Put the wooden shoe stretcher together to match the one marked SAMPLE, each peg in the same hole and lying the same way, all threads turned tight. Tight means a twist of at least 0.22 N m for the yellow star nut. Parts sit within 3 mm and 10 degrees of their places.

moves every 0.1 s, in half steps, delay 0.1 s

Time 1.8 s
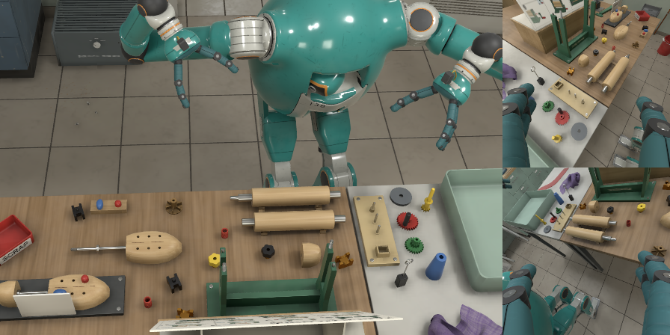C550 R490787554559565452421535449126t500425646i512574647m488574647e437813618 L614785524438561451439501579126t500575645i512426647m488426647e701796583

hold
B501499500
B502495499
B504490498
B506485498
B508480497
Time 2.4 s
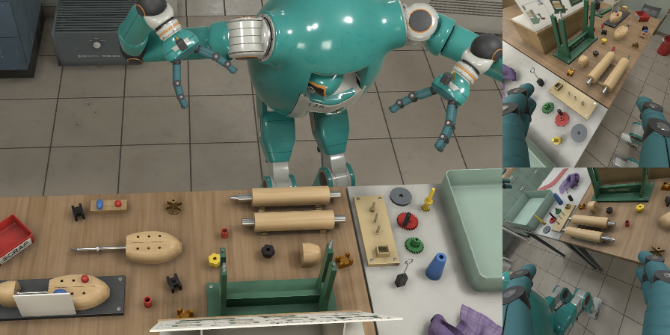C550 R487787553559565452421534450126t500425646i512574647m488574647e433813616 L612785522438561451439501579126t500575645i512426647m488426647e698796580

B510476496
B511473496
B512470495
B513467495
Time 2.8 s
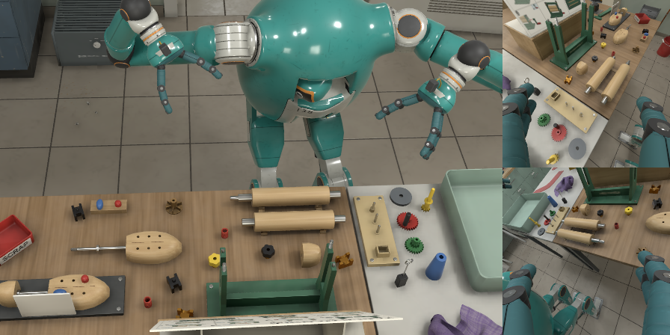C550 R477787547558565451420535450126t500425646i512574647m488574647e423813611 L601785514437561452440501580126t500575645i512426647m488426647e687796571

B514464494
B515463494
B515463494
B515464495
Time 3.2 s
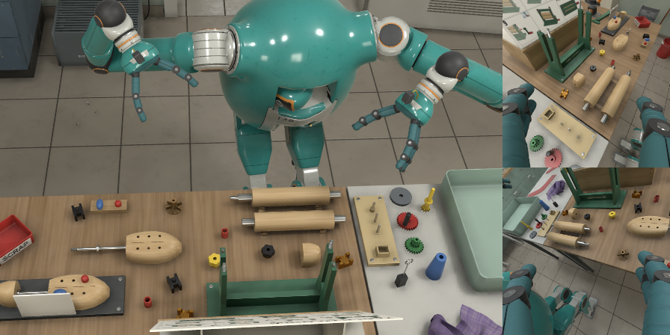C550 R461787539558565450419535452126t500425646i512574647m488574647e408813604 L584785504436561453441501581126t500575645i512426647m488426647e672796559

B515464495
B514465494
B513468494
B512471495
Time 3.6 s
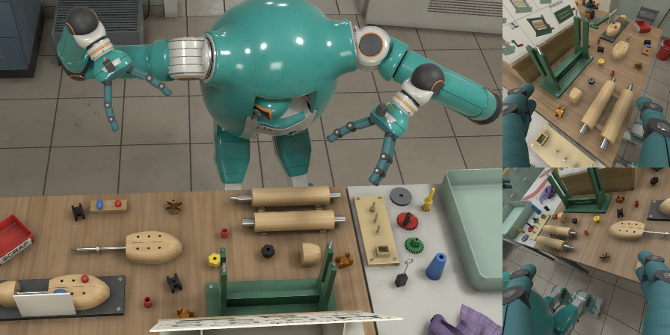C550 R446787531557565449419535453126t500425646i512574647m488574647e395813597 L569785494436561454443501582126t500575645i512426647m488426647e657796548

B511474496
B509478497
B507482498
B505486498
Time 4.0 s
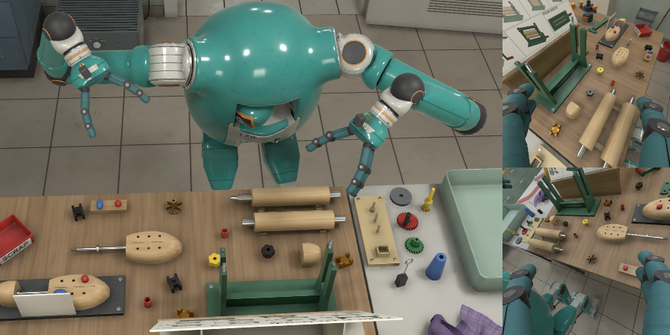C550 R435787525556565449418535454126t500425646i512574647m488574647e385813592 L558785487435561455444501583126t500575645i512426647m488426647e647796541

B504491498
hold
hold
hold
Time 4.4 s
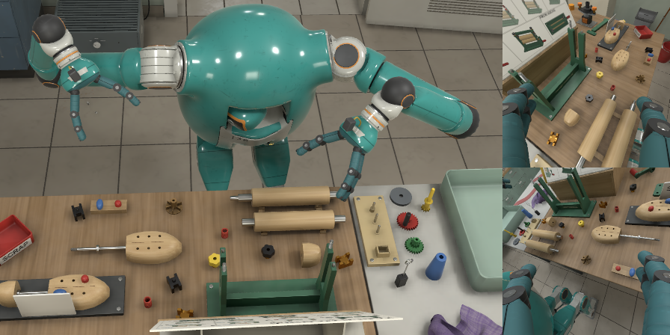C550 R432787524556565448418535455126t500425646i512574647m488574647e383813591 L554785485435561455444501583126t500575645i512426647m488426647e645796539

hold
hold
hold
hold
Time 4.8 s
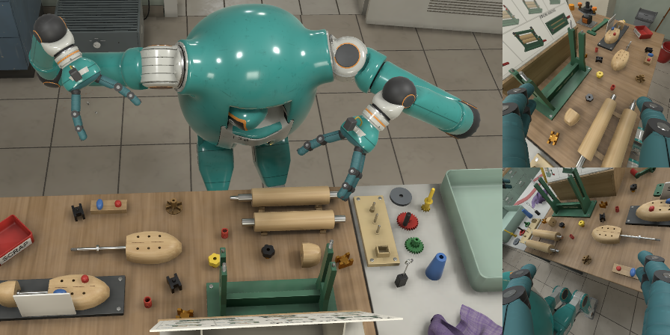C550 R432787524556565448418535455126t500425646i512574647m488574647e383813592 L554785486435561455444501583126t500575645i512426647m488426647e645796539

R508512485500492511500t500503500i500497500m500497500 L503514494502506496500t500497500i500504500m500504500
R513524467498484524500t500512500i500489500m500489500 L506528489502510490500t500488500i500512500m500512500
R521536448497474535500i500488500m500489500 L509540483503514489500t500488500i500512500m500512500
R525544439498466542500t500510499i500490499m500490499 L512542484505516487500t500490500i500511500m500511500
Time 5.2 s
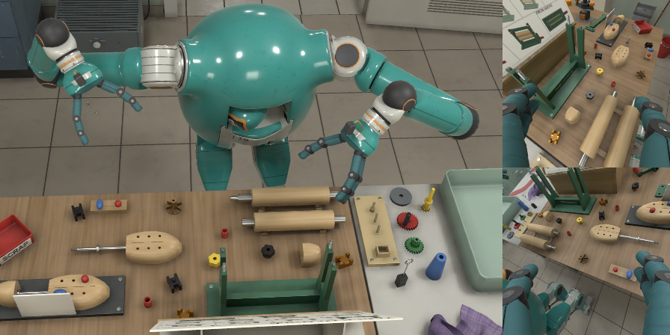C550 R434791519552571452419524447116t500433646i512566647m488566647e381809585 L555789484436565459448503586116t500567646i512435647m488435647e644798538

R528548433499462547500t500507499i500497499m500497499 L512550481505520485500t500493500i500511500m500511500
R528550433501462545500t500505500i500496500m500496500e484426433 L512556478505522482500t500494500i500511500m500511500
R530550432502458544500t500497501m500497501 L514560477505524482500t500495500i500511500m500511500
R530550432504456540500t500507502i500488501m500488501 L515560478506524483500t500494500i500511500m500511500
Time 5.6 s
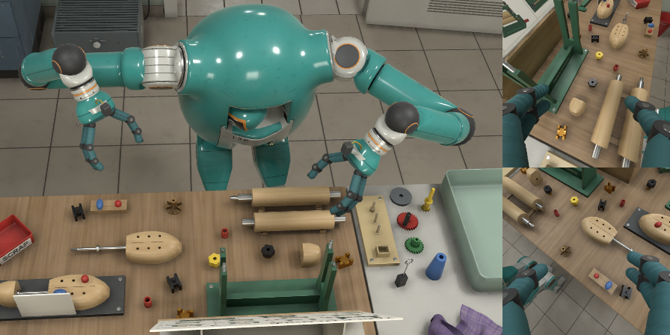C550 R440802506537586466434499425100t500441646i512559647m488559647e377793569 L558801480439574472463504593092t500557646i512448647m488448647e642801535

R528550433507456537500t500501500i500499500m500499500 L514560477506524483500t500493500i500504500m500504500
R528550433508456536500t500511500i500492500m500493500 L514560477506524483500t500491500i500504500m500504500
R530550432510454534500t500498498i500504499m500504499 L512560478506524486500t500491500i500503500m500503500
R530550432511452533500t500497499 L509562478506522489500t500500499i500504500m500504500
